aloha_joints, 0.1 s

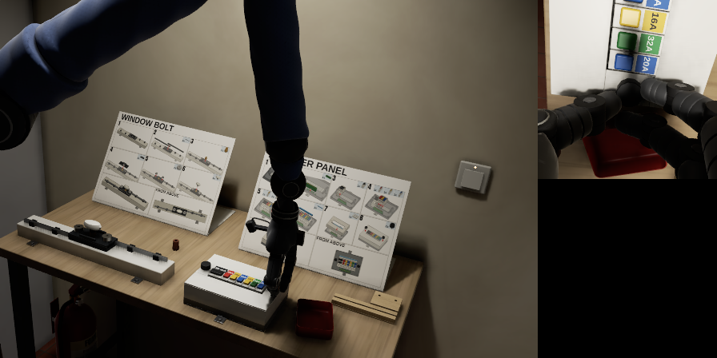R joints 13 132 -86 123 -16 9 115, 113 -806 85, 1 -1 -100, 90 -43 1, 4, tips 0 -17 175, 15 20 178, -15 0 170. Torso joints 758. Base. Camera -966 -582 829, 90 -15 -40, -12 -99 9
[0.231, 2.305, -1.509, 2.143, -0.272, 0.150, 2.014, 0.03, 0.000, -0.017, 0.175, 0.015, 0.020, 0.178, -0.015, 0.000, 0.170, 0.758, 0.000, 0.000, 0.000]

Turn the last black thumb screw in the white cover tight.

[0.235, 2.306, -1.505, 2.141, -0.279, 0.155, 2.050, 0.00, 0.000, 0.007, 0.164, 0.015, -0.004, 0.168, -0.015, -0.001, 0.170, 0.758, 0.000, 0.000, 0.000]
